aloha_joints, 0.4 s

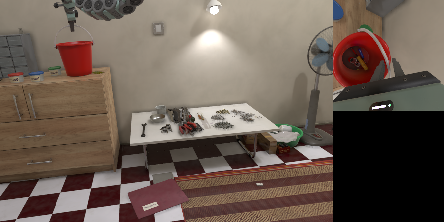R joints -19 18 -25 17 -51 -28 109, 717 481 1043, 68 22 -71, 67 21 71, 28. Torso joints 290. Base. Camera -1153 4 1065, 94 -7 -34, -9 -99 -6
[-0.334, 0.312, -0.435, 0.291, -0.882, -0.487, 1.905, 0.26, 0.290, 0.000, 0.000, 0.000]

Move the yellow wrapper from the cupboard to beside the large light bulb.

[-0.371, 0.301, -0.453, 0.324, -0.941, -0.509, 1.840, 0.26, 0.290, 0.000, 0.000, 0.000]
